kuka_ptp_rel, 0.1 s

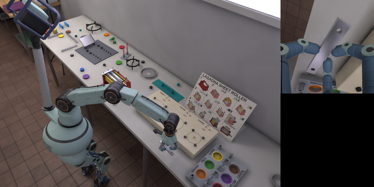R joints 67 54 54 8 68 -59, 242 -615 69, 0 0 -100, 98 -20 0, 22, tips 0 -23 132, 13 9 132, -15 10 131. Torso joints 261. Base. Camera -414 -1021 1250, 52 51 -69, 70 -71 0

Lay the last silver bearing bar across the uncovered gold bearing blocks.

PTP_REL {A1 -0.94, A2 -3.85, A3 4.90, A4 0.00, A5 -1.31, A6 4.19}
GRIP(6.6)
